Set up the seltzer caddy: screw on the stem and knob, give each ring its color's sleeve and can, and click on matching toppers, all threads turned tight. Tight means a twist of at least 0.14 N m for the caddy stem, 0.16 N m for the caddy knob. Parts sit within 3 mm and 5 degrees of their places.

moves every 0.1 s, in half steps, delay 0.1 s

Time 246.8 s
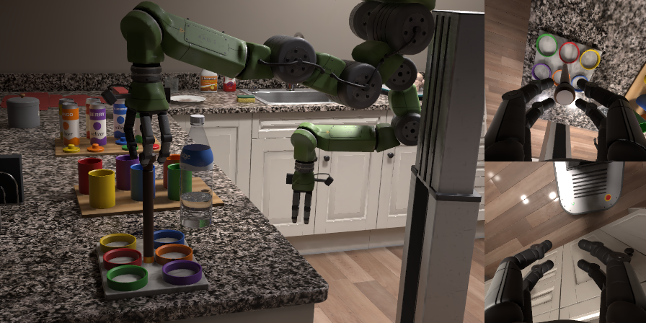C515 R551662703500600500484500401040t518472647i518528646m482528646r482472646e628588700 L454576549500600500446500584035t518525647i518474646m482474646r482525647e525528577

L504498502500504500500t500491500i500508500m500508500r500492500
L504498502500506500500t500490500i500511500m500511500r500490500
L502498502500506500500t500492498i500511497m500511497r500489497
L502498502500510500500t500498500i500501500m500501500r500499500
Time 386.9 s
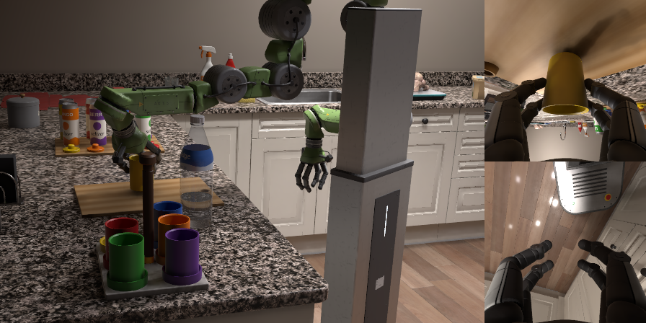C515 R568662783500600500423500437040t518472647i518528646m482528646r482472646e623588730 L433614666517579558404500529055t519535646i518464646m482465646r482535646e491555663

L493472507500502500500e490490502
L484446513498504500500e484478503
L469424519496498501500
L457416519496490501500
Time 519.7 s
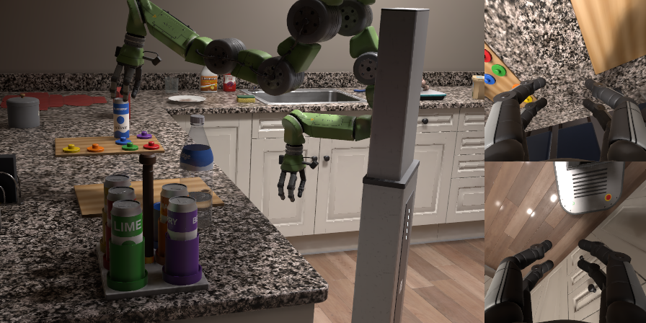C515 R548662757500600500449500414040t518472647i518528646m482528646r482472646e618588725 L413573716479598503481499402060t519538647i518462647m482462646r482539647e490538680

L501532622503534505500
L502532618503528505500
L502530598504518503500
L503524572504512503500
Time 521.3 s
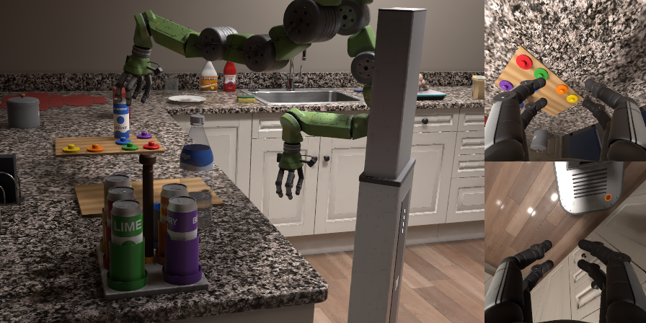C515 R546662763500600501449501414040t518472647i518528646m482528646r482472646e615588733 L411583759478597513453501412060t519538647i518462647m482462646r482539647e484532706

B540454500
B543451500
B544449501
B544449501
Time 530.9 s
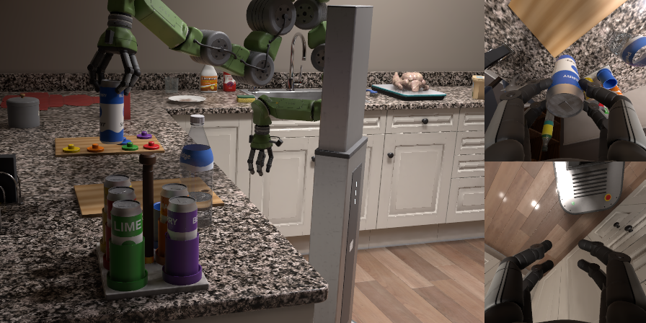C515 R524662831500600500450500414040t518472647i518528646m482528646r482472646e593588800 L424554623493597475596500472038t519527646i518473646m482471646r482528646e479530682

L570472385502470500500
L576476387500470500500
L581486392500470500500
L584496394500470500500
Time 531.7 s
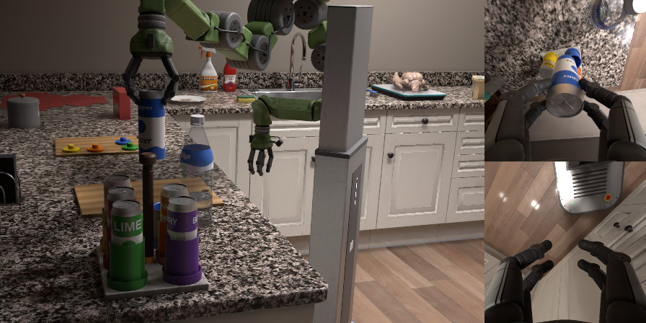C515 R524662831500600500450500414040t518472647i518528646m482528646r482472646e593588800 L454555581503598478599500512038t519527646i518473646m482472646r482528646e487519659

L527586479498492500500
L509564494
L502534502
hold
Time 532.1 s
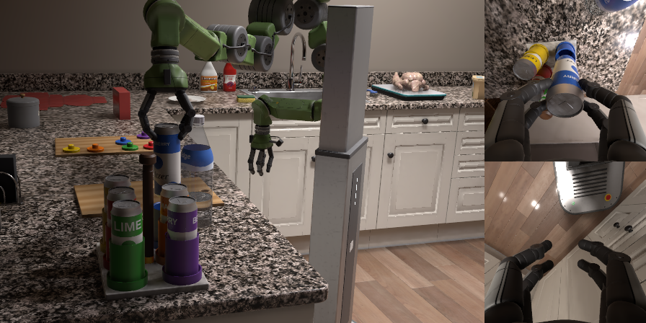C515 R524662831500600501450500414040t518472647i518528646m482528646r482472646e593588800 L461572574505598479598500520038t519527646i518473646m482472646r482528646e491528656

hold
hold
hold
hold
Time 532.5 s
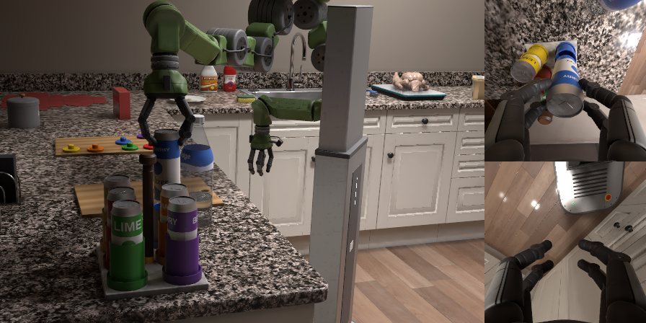C515 R524662831500600500450500414040t518472647i518528646m482528646r482472646e593588800 L461574574504597478598500519038t519527646i518473646m482472646r482528646e491530656

L501496506i501523492m501528489r501474491
L498496508
hold
hold
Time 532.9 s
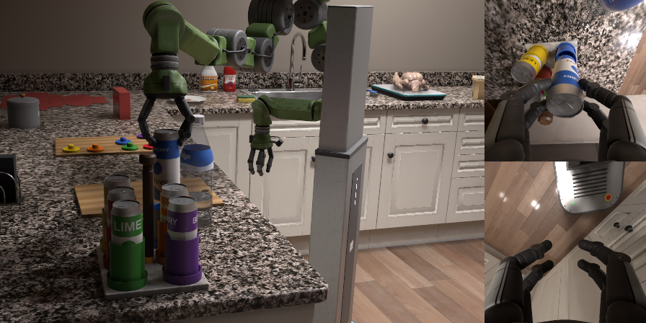C515 R524662831500600500450500414040t518472647i518528646m482528646r482472646e593588800 L461574574504597478598500519038t519527646i518473646m482472646r482528646e491530656

hold
L505522503502498502500i501523493m501528489r501474491
L507548504504498503500
L507568505
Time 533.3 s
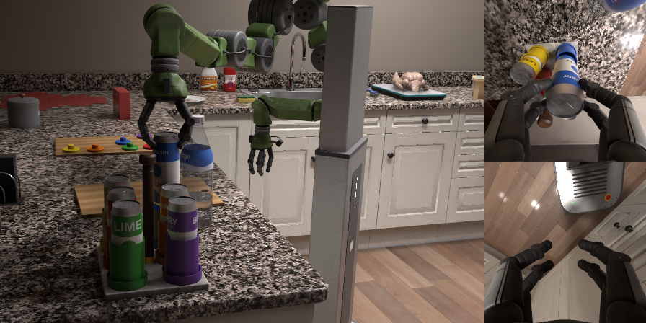C515 R524662831500600500450500414040t518472647i518528646m482528646r482472646e593588800 L461577575504598479598500520038t519527646i518473646m482472646r482528646e491531656

L502568502
L501572504
L501562504
L501546504
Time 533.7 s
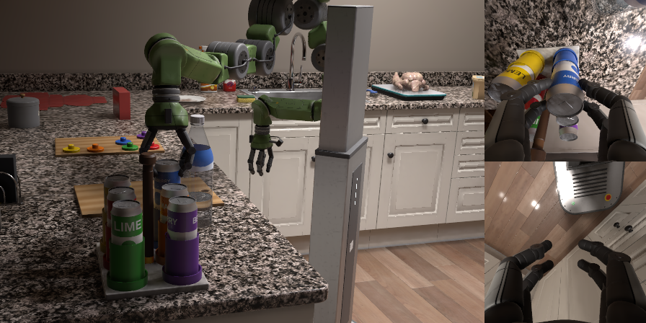C515 R524662831500600500450500414040t518472647i518528646m482528646r482472646e593588800 L462593574504598480598500520038t519527646i518473646m482472646r482528646e492538657

L501530504
L502510502
hold
hold
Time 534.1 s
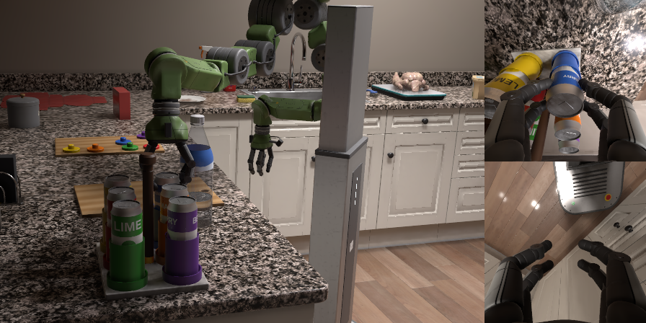C515 R524662831500600500450500414040t518472647i518528646m482528646r482472646e593588800 L462599575504598480598501520038t519527646i518473646m482472646r482528646e492542657

L502500502t500491498i501512497m501515496r501487497
Lt500501500i500501500m500501500r500499500
Li500499500m500499500r500501500
Lt500501500i500499500m500499500r500501500
Lt500502500i500498500m500498500r500501500
Lt500503500i500498500m500498500r500502500
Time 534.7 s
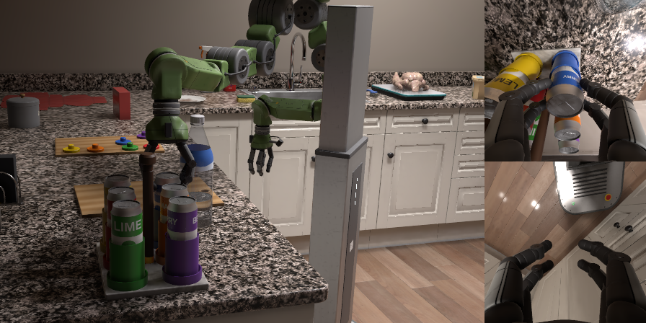C515 R524662831500600500450500414040t518472647i518528646m482528646r482472646e593588800 L462599575504598480598501520042t519529646i518471646m482469646r482530646e492542657

Lt499508500i500491500m500492500r500508500
Lr500508500
Lm500496500r500505500
hold
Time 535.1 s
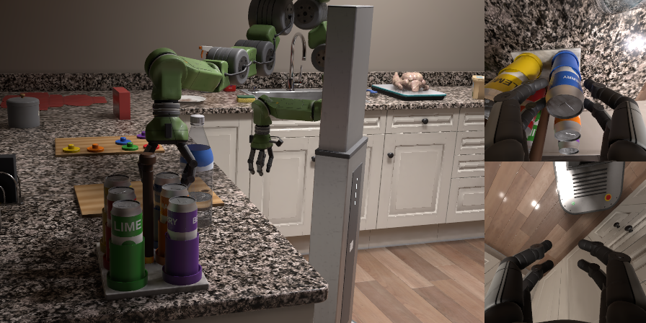C515 R524662831500600500450500414040t518472647i518528646m482528646r482472646e593588800 L462599575504598480598501520057t518536646i518464646m482463646r482537646e492542657

Li500499501
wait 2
L502470502t500495501i500506500m500505501r500495501e498492498
L499442506500502500500t500489501i500511500m500511501r500489501e496482497
L485428515500504500500t500489500i500512499m500512500r500488500e492480500
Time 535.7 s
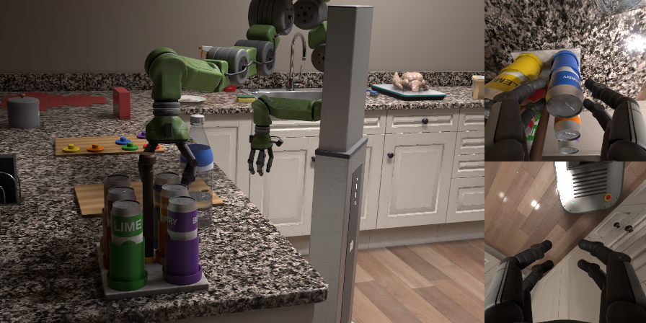C515 R524662831500600500450500414040t518472647i518528646m482528646r482472646e593588800 L462597575504598480598501520057t518536646i518463647m482463646r482537646e492542657

Re502500502 L467438534500508500500t500492498i500512497m500512497r500488497e483482513
L442452558500514500500t500498500i500502500m500502500r500498500e474496527
L421468580500518498500t500497499i500504499m500504499r500495499e468508540
Re500498502 L412482593500522498500t500488497i500515496m500516496r500484496e466514550
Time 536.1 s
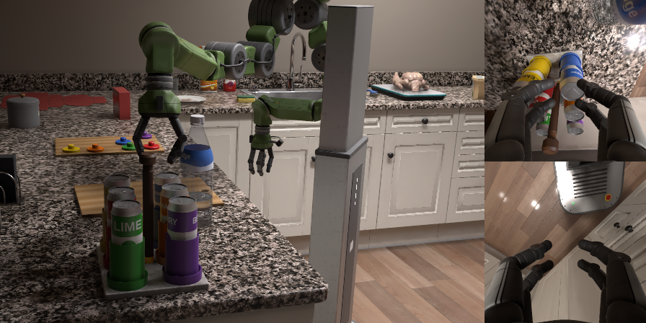C515 R524662831500600501450500414040t518472647i518528646m482528646r482472646e593588800 L455584581502598479599501514033t518525646i518476645m482476645r482524645e489539661

L413494599502522500500t500498500i500503500m500503500r500497500
L418502606502524500500t500504502i500495502m500495502r500505502
L425502610502524500500t500507502
L431504613504524501500
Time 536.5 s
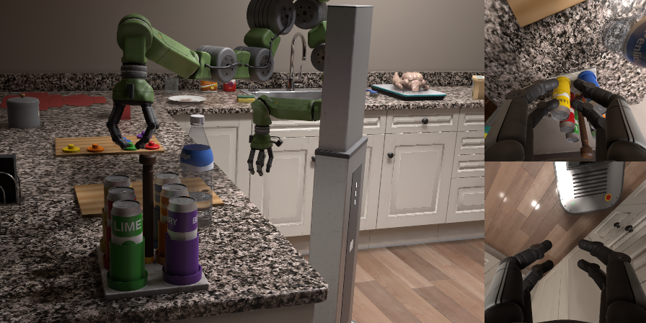C515 R524662831500600501450500414040t518472647i518528646m482528646r482472646e593588800 L436582601499598479600500498026t518522646i518480645m482481645r482519646e483543672

L437506614504524501500
L440510619504524499500
L446510620502524498500r500501500
L449510622502526498500
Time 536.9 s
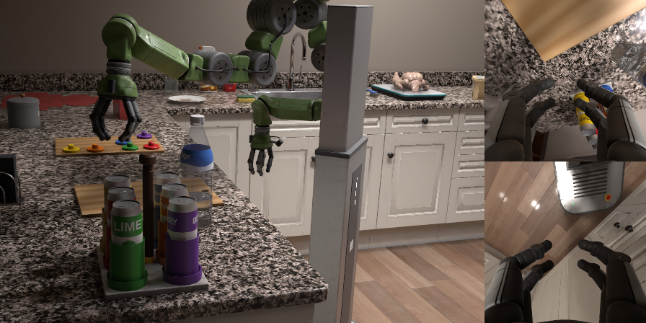C515 R524662831500600501450500414040t518472647i518528646m482528646r482472646e593588800 L422584625496598481598500481034t518525646i518475646m482476647r482524647e479547685

L455512624504526501500
L459512626504528501500
L463512627502528498500e501520555
L467514626502528498500e502520553
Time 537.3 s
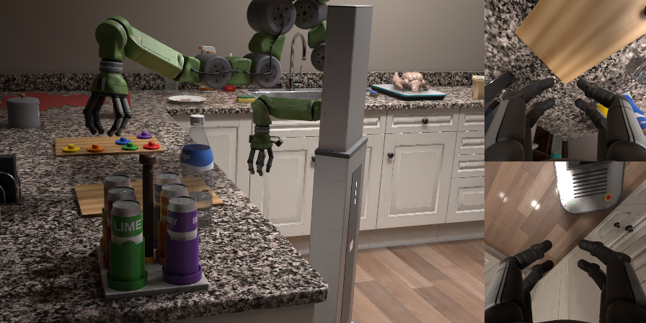C515 R524662831500600500450500414040t518472647i518528646m482528646r482472646e593588800 L411586654492598483592500460034t518525646i518475646m482475647r482525647e479552701

L471514627502528500500e506518552
L472514629502528500500e508514553
L476514630500528500500e506514550
L479514628500530500500e505514548
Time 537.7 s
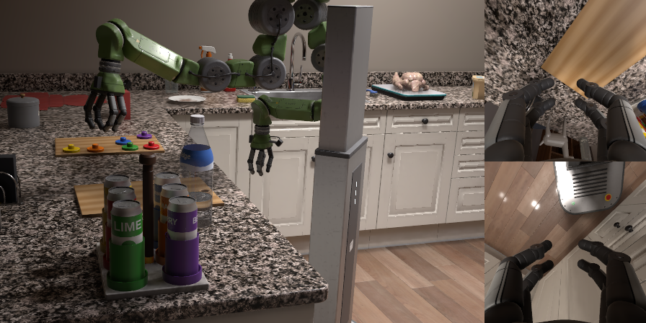C515 R524662831500600500450500414040t518472647i518528646m482528646r482472646e594589800 L404590681489598485582500442034t518525646i518475646m482475647r482525647e480555712

Re500500500 L479514628500530502500e503516545
L479516628500530502500e503514545
L483518629500530502500e502512543
Re500502500 L483518627500528502500e498514542
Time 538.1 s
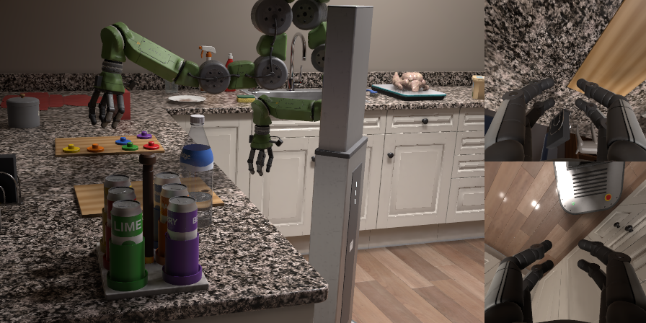C515 R524662831500600500450500414040t518472647i518528646m482528646r482472646e594589800 L399593708485598486567500426034t518525646i518475646m482475647r482525647e481558722

L485518627499528504500
L485518627501528504500
L489520626499528504500
L489522628499528504500
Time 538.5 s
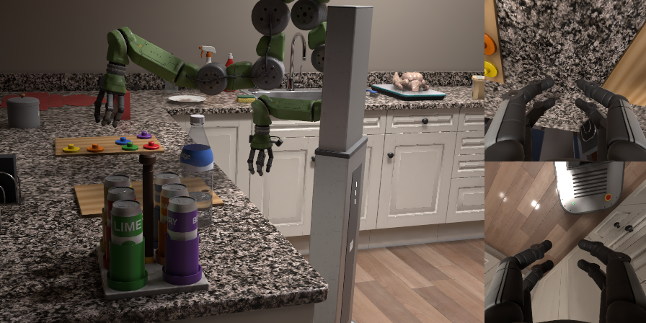C515 R524662831500600500450500414040t518472647i518528646m482528646r482472646e594589800 L396597732481597488553500415034t518525646i518475646m482475647r482525647e480560729

L491526629499528504500
L491526627501528504500
L493528627501526506500
L493532625501524506500
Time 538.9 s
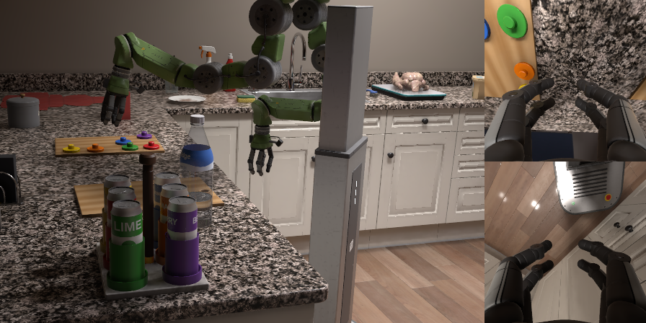C515 R524662832500600500450500414040t518472647i518528646m482528646r482472646e594589800 L393603762476597492532500405034t518525646i518475646m482475647r482525647e477561742

L494536623499524504500
L494538623501522504500
L494538621501522504500
L497542616501520504500
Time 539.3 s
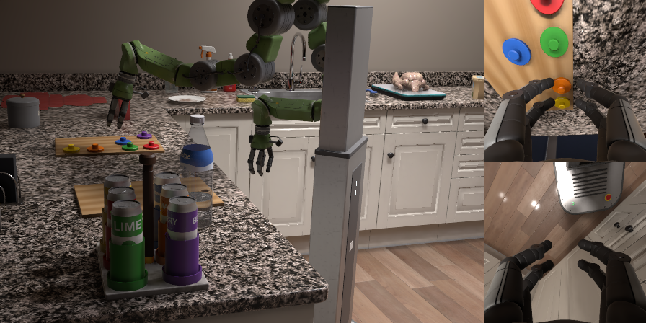C515 R524662832500600500450500414040t518472647i518528646m482528646r482472646e594589800 L391610786473596495518500402034t518525646i518475646m482475647r482525647e475560751

L497542606501518504500
L500538582502514502500
L499528555502508502500
L499516524502504500500
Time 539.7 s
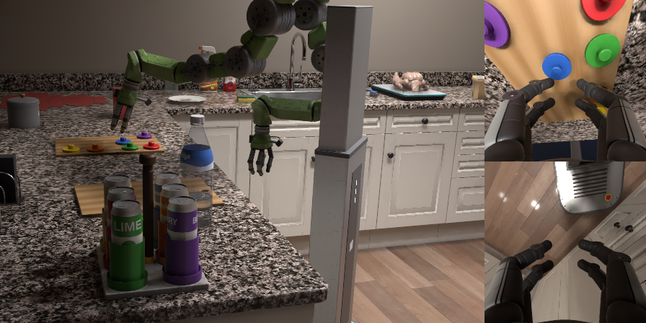C515 R524663832500600500450500414040t518472647i518528646m482528646r482472646e594589800 L390619808471596498505499400034t518525646i518475646m482475647r482525647e471556763

hold
hold
hold
hold
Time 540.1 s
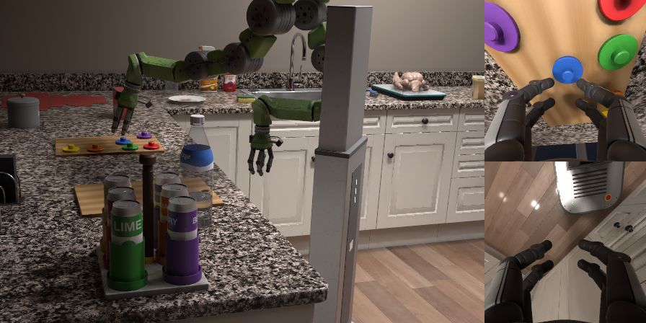C515 R524662832500600500450500414040t518472647i518528646m482528646r482472646e594589800 L390621811471596499504500400034t518525646i518475646m482475647r482525647e470555765

hold
L500498498
L501498496
hold
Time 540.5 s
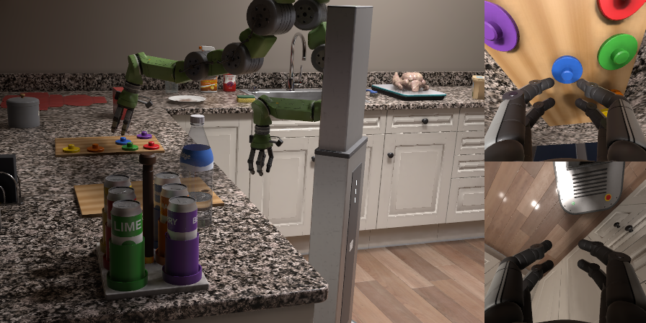C515 R524663832500600500450500414040t518472647i518528646m482528646r482472646e594589800 L390621811471596499504500400034t518525646i518475646m482475647r482525647e469555765

hold
hold
L499516496502500502500
L497530495
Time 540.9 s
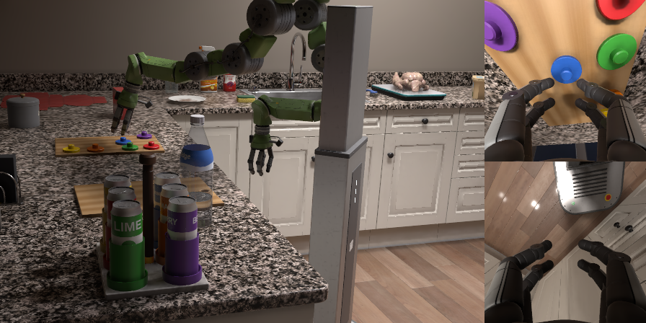C515 R524662832500600500450500414040t518472647i518528646m482528646r482472646e594589800 L390621811471596499504500400034t518525646i518475646m482475647r482525647e470555765

L499534496500502500500
L500524498
L503516496
hold
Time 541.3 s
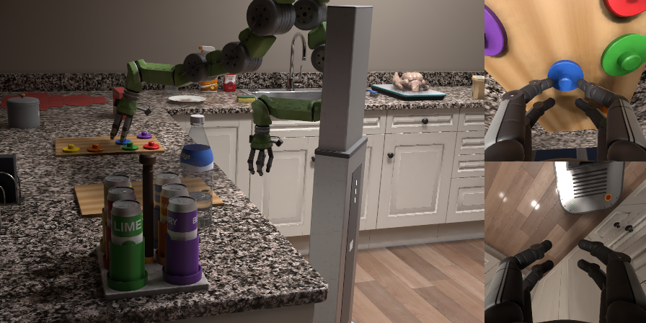C515 R524662832500600500450500414040t518472647i518528646m482528646r482472646e594589800 L389627811470595500503500400034t518525646i518475646m482475647r482525647e469556765

L505504497
hold
Lt500498501i500502501m500503500r500497500
Lt500492500i500508500m500508500r500491500
Lt500488500i500512500m500511500r500489500
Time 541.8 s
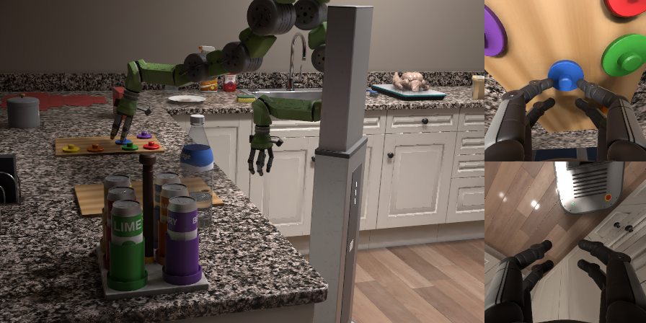C515 R524662832500600500450500414040t518472647i518528646m482528646r482472646e594589800 L389627811470595500503501400033t518525647i518475646m482476647r482525647e469556765

Lt500492498i500512497m500511497r500489497
Lt500485494i500522491m500522491r500478491
Lt500480490i500529486m500527486r500473486
Lm500520489r500480489
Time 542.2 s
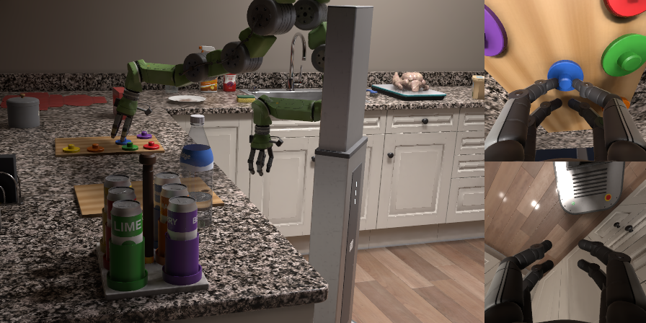C515 R524663832500600500450500414040t518472647i518528646m482528646r482472646e594589800 L389627811470595500503500400017t518516646i518483646m482491643r482509644e469556765

Lt500480491m500517491r500483491
Li500528487
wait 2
L501478494
L504454482
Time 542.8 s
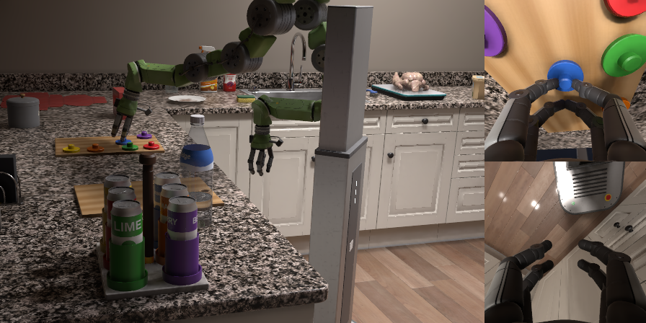C515 R524662832500600500450500414040t518472647i518528646m482528646r482472646e594589800 L390627811470596500503500400016t518515646i518484646m482495642r482505642e469556764

L503436452
L509438416500502500500
L510446388e529536434
L511454374e532536433
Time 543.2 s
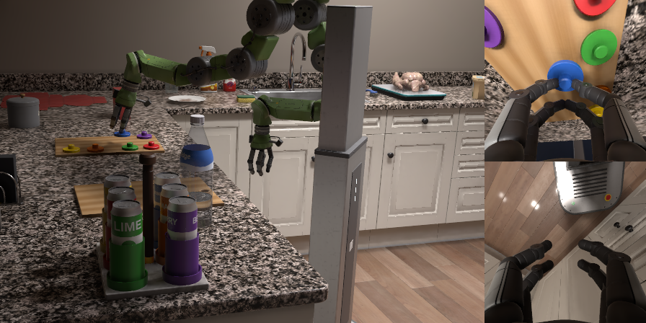C515 R524663832500600500450500414040t518472647i518528646m482528646r482472646e594589800 L390617802470595500502501400016t518515646i518484646m482495642r482505642e473559758

L512460368
L514464370
L518468369498498500500
L520466367
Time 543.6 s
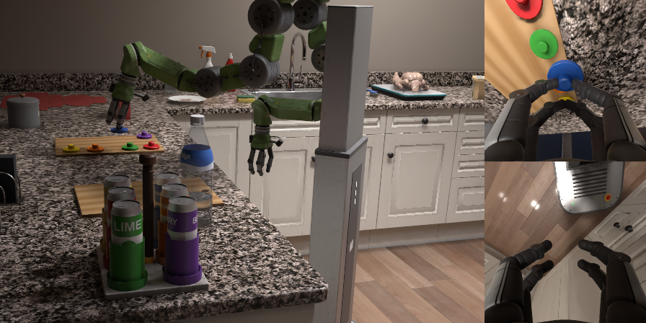C515 R524662831500600500450500414040t518472647i518528646m482528646r482472646e594588800 L392608775470595501501501400016t518515646i518484646m482495642r482505642e480565744

L522464370498496500500
L524462370
L524462370498494498500
L524460370498492498500
